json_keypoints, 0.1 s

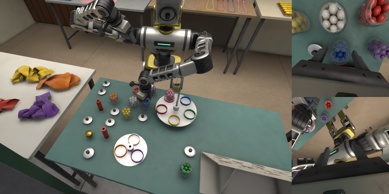R 233 -175 404, -43 26 -87, -52 -85 0, 68. L 349 -70 44, 0 1 -100, -90 43 0, 76. Base. Camera 967 53 832, -64 -13 -76, -18 98 -2
{"right": {"points": [283.9, -206.1, 508.2, 256.0, -137.4, 404.0, 209.8, -212.6, 404.3]}, "left": {"points": [349.2, -70.9, 163.6, 306.0, -49.1, 43.9, 392.1, -90.5, 43.4]}, "base": [0.0, 0.0, 0.000]}

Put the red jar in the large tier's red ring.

{"right": {"points": [283.7, -206.4, 508.0, 255.9, -137.7, 403.9, 209.7, -212.9, 404.0]}, "left": {"points": [349.2, -70.9, 164.5, 316.7, -54.5, 44.7, 381.4, -85.1, 44.3]}, "base": [-0.2, 0.0, 0.000]}
